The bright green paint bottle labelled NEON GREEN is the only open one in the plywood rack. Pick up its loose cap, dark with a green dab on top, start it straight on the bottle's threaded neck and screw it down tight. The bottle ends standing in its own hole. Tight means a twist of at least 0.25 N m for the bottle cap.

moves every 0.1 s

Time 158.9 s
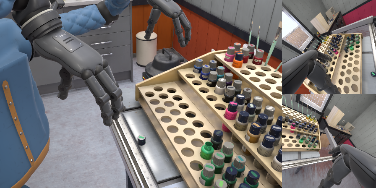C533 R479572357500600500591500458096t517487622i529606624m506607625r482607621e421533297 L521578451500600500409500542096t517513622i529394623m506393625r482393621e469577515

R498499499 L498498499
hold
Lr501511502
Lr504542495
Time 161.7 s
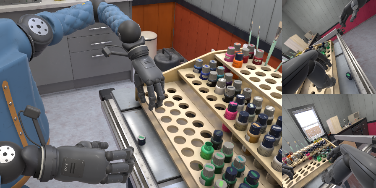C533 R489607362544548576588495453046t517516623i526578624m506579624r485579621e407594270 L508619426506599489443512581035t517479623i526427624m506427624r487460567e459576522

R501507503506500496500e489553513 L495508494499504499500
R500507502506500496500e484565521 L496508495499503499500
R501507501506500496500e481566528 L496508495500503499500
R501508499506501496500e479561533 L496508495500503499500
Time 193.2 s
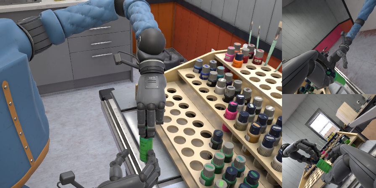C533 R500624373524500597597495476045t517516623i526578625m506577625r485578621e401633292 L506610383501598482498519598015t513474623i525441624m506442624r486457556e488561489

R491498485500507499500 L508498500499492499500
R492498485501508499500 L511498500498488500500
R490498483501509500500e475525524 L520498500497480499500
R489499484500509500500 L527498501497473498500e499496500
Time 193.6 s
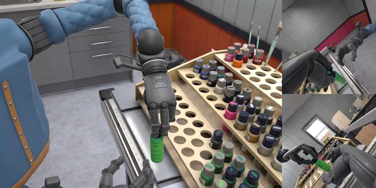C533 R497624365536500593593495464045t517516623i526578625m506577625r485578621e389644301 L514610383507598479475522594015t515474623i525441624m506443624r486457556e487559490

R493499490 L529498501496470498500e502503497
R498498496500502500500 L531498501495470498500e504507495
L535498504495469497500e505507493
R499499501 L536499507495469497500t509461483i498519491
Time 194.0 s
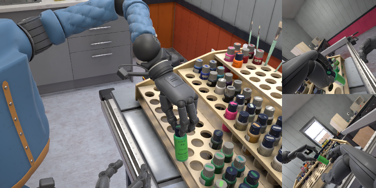C533 R497624363539501592592495461045t517516623i526578625m506577625r485578621e385647304 L529610385520596479437529572015t515474623i525441624m506443624r486457556e488561489

L533499509495472496500
L529500510497477496500
L523500510498482497500
L517500508498487498500
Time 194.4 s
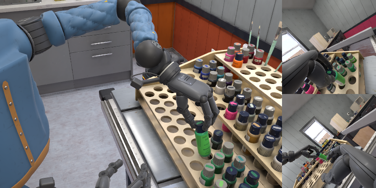C533 R497624364539501592592495461045t517516623i526578625m506577625r485578621e385648305 L540611389529594482420534549015t517473623i525439624m506443624r486457556e490564487

L509501505
L502501502500498499500
L498501500
hold
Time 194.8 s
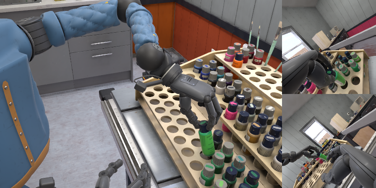C533 R497624364539500592592495461045t517516623i526578625m506577625r485578621e385648305 L543612390532593483418536544015t517473623i525439624m506443624r486457556e491565486

hold
hold
L499500500500500501500
L500502501500500503500
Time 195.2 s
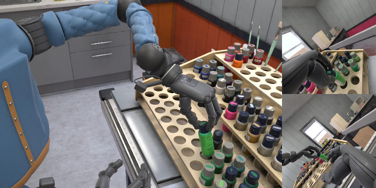C533 R497624364539500592592495461045t517516623i526578625m506577625r485578621e385648305 L543612390531594483417535544015t517473623i525439624m506443624r486457556e491565486

L501503501500501503500i498521491m500514493
L500503501500500502500
L498502501500500501500
L496501501
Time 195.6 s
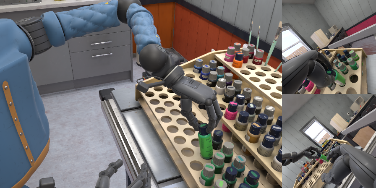C533 R497624364539501592592495461045t517516623i526578625m506577625r485578621e385648305 L543614391528595483416532544015t517473623i525439624m506443624r486457556e491566486

L495500502e500497499
L496500502501500501500
L500501500502500503500
L504503497504500506500
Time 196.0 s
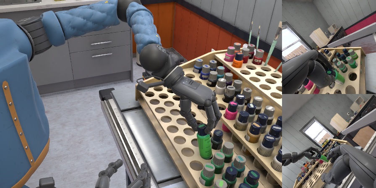C533 R497624364539501592592495461045t517516623i526578625m506577625r485578621e385648305 L543616391525596485416529545015t517473623i525439624m506443624r486457556e491565486

L507503495505500508500
L508503494505500509500
L505501496503500506500
hold
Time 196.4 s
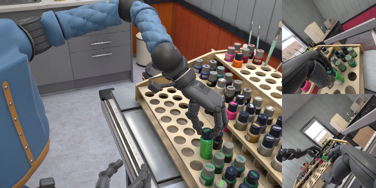C533 R497624364539501592592495461045t517516623i526578625m506577625r485578621e385648305 L546617389514598490413517546015t517473623i525439624m506443624r486457556e493562480

hold
hold
hold
L500502499501497501500
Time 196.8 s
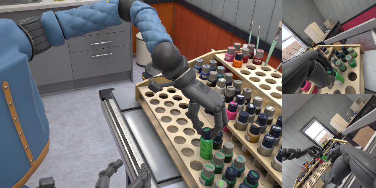C533 R497624364539500592592495461045t517516623i526578625m506577625r485578621e385648305 L546617389514598490413517546015t517473623i525439624m506443624r486457556e493562480

L501506498502493503500
L501509497502490504500
L502511497502488504500
L502512498503488504500
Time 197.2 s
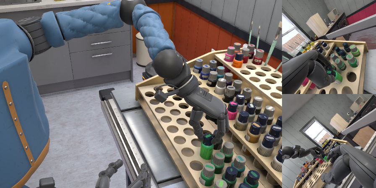C533 R497624364539501592592495461045t517516623i526578625m506577625r485578621e385648305 L547622389509599495406511532015t517473623i525439624m506443624r486457556e495563474

L501511499502488504500
L500509499501490503500
L500507499501493502500t505462483e503500486
L499503500501496501500
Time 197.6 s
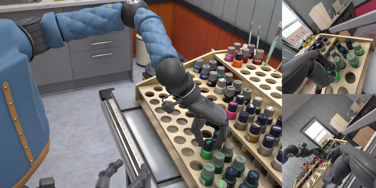C533 R497624364539501592592495461045t517516623i526578625m506577625r485578621e385648305 L548626388506600498402506520015t517473623i525439624m506443624r486457556e496564469

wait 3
Lt503479494i499511496m500507497
L498499500t499500500i500501500m500501500
Lt500501500i500499500m500499500
L498498501t500501500i500498500m500499500
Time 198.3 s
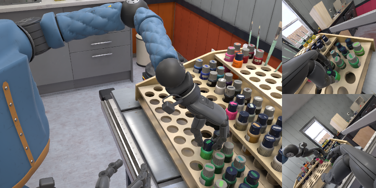C533 R497624364539500592592495461045t517516623i526578625m506577625r485578621e385648305 L548626388506600498402506519018t517475623i525438624m506442624r486457556e497563468

L497494501t500501500i500498500m500498500
L496488501i500499500
L492481501t500505499i501493500m500490499r500501503
L486476502t500509500i501488500m500485500r500501505
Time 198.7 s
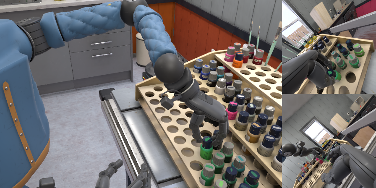C533 R497624364539501592592495461045t517516623i526578625m506577625r485578621e385648305 L546622389505600498402506519023t517477623i525435624m506438624r486457556e496562469

L477476504i501487500m500484500r500501505
L472478506t500505500i501492500r500501505
L474482506t500501500r500501505e495488509
L479487505r500501505
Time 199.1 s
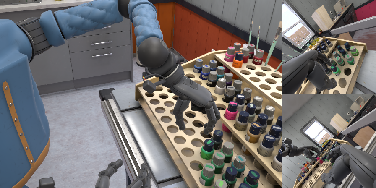C533 R497624364539500592592495461045t517516623i526578625m506577625r485578621e385648305 L536613391506600498402506519045t517484623i526423624m506423624r487459563e494557474

L488492503
Lr500501502
R499499500
hold
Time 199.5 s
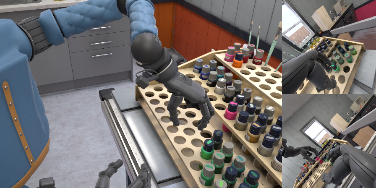C533 R497624364539500592592495461045t517516623i526578625m506577625r485578621e385648305 L533612391505600498402506519045t517484623i526423624m506422624r487460567e493556475

hold
hold
hold
hold
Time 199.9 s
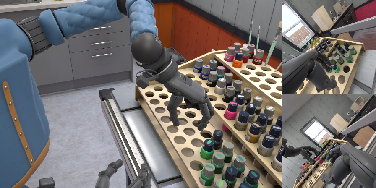C533 R497624364539500592592495461045t517516623i526578625m506577625r485578621e385648305 L533612391505600498402506519045t517484623i526423624m506422624r487460567e493556475

hold
hold
hold
hold
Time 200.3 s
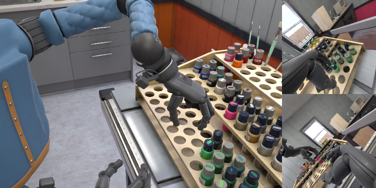C533 R497624364539500592592495461045t517516623i526578625m506577625r485578621e385648305 L533612391505600498402506519045t517484623i526423624m506422624r487460567e493556475

done
